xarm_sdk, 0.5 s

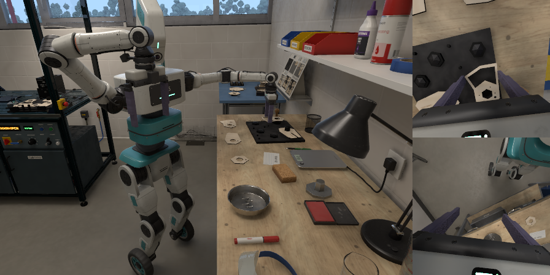R 378 -294 307, 0 0 -100, 0 100 0, 128. L 403 619 42, -1 0 -100, -60 80 1, 97. Base. Camera 1037 -814 592, -57 71 -41, 79 62 -2
right.set_servo_cartesian([377.8, -293.7, 307.0, -179.9, 0.0, -179.8])
right.set_gripper_position(850)
left.set_servo_cartesian([403.3, 618.5, 42.0, 179.5, -0.3, -143.3])
left.set_gripper_position(644)
base.move(0.0, 0.0, 0.0)

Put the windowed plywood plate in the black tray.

right.set_servo_cartesian([378.1, -293.9, 306.7, -179.9, -0.1, -179.8])
left.set_servo_cartesian([405.4, 618.0, 35.3, 179.5, -0.3, -143.4])
left.set_gripper_position(577)
base.move(0.4, -0.1, 0.0)
